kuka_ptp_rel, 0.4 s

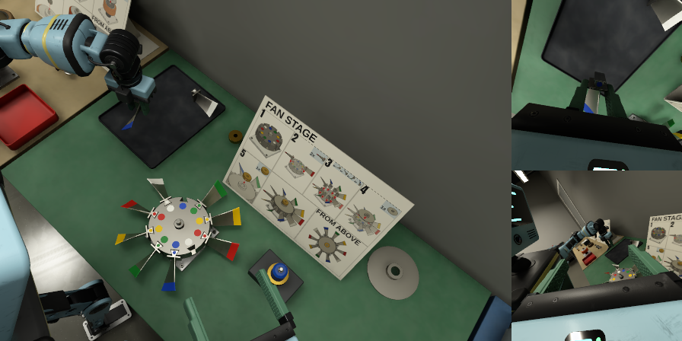R joints 67 46 -4 115 -53 72 -10, 417 -196 1267, 6 100 -7, 95 -8 -31, 110. L joints 106 69 -80 109 -91 95 80, 454 378 987, 0 0 -100, 64 -76 0, 31. Torso joints 445. Base. Camera 369 -263 1828, 29 35 -89, 86 -50 9

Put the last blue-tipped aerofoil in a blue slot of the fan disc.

R: PTP_REL {A1 -0.10, A2 -0.02, A3 0.00, A4 0.01, A5 -0.02, A6 0.00, A7 -0.03}
L: PTP_REL {A1 1.22, A2 -7.07, A3 -1.12, A4 2.72, A5 0.22, A6 0.29, A7 -32.30}
L: GRIP(0.4)
